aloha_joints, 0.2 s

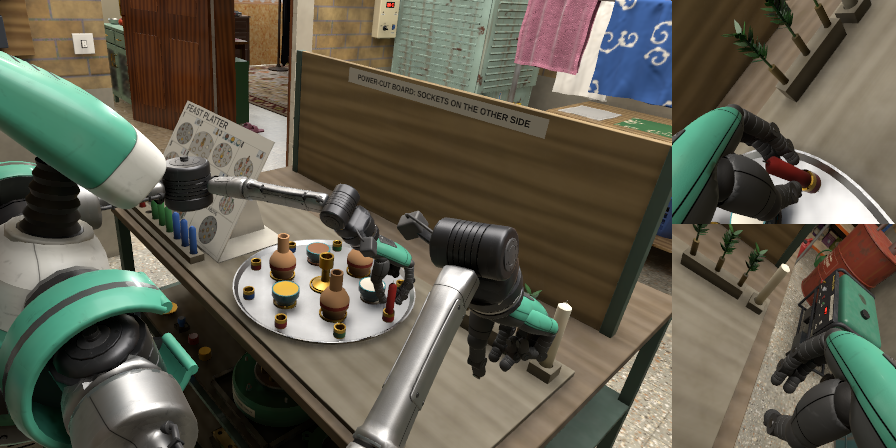R joints 118 97 -71 111 -93 87 -160, 448 -460 207, -1 0 -100, 99 -12 -1, 23, tips 15 28 124, 24 66 125, 6 66 125, -10 40 66, -22 39 59. L joints 105 1 -84 71 60 -68 49, 606 -163 70, 4 -2 -100, -91 42 -4, 13, tips 14 -33 125, 24 -61 126, 6 -61 125, -10 -43 56, -22 -42 51. Torso joints 154. Base. Camera -29 -672 620, 61 65 -45, 75 -65 7
[1.834, 0.015, -1.472, 1.240, 1.052, -1.191, 0.863, 0.14, 0.014, -0.033, 0.125, 0.024, -0.061, 0.126, 0.006, -0.061, 0.125, -0.010, -0.043, 0.056, -0.022, -0.042, 0.051, 2.056, 1.695, -1.233, 1.939, -1.620, 1.518, -2.789, 0.24, 0.015, 0.028, 0.124, 0.024, 0.066, 0.125, 0.006, 0.066, 0.125, -0.010, 0.040, 0.066, -0.022, 0.039, 0.059, 0.154, 0.000, 0.000, 0.000]

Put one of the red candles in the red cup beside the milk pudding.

[1.865, 0.012, -1.450, 1.229, 1.084, -1.211, 0.835, 0.27, 0.015, -0.026, 0.125, 0.024, -0.068, 0.126, 0.006, -0.067, 0.125, -0.010, -0.040, 0.061, -0.021, -0.040, 0.055, 2.055, 1.696, -1.234, 1.939, -1.620, 1.517, -2.789, 0.24, 0.015, 0.028, 0.124, 0.023, 0.066, 0.125, 0.006, 0.067, 0.125, -0.010, 0.040, 0.066, -0.021, 0.039, 0.059, 0.154, 0.000, 0.000, 0.000]
